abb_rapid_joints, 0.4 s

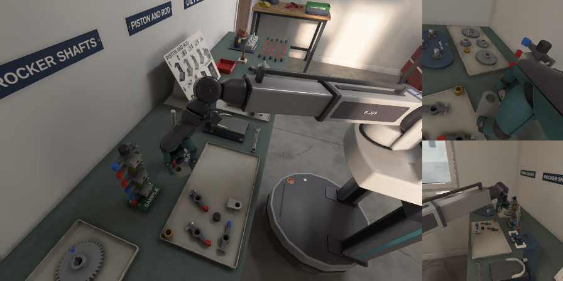R joints -29 98 223 28 -67 -11, 680 476 175, -25 27 -93, 73 69 0, 21, tips 15 16 122, 15 73 123, 7 32 71, -8 29 65, -17 31 57. Torso joints 555. Base. Camera 499 749 624, 22 -66 -72, -93 -36 4
MoveAbsJ [-28.8,98.3,222.5,28.4,-66.6,-11.4], vmax, fine, tool0;
g_MoveTo 21.2;
Set_thumb [15.1,16.2,121.8];
Set_index [14.5,73.0,122.7];
Set_middle [6.8,31.9,71.0];
Set_ring [-7.6,28.6,64.8];
Set_little [-16.6,31.1,56.7];
Set_torso [555.3];
Set_base [0.0,0.0,0.0];

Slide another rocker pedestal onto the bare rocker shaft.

MoveAbsJ [-26.4,104.7,199.0,13.7,-65.1,12.8], vmax, fine, tool0;
g_MoveTo 6.4;
Set_thumb [15.5,33.3,118.7];
Set_index [16.7,56.4,119.9];
Set_middle [6.8,31.9,71.1];
Set_ring [-7.8,28.6,63.7];
Set_little [-15.8,30.8,57.7];
Set_base [0.0,-0.1,0.0];
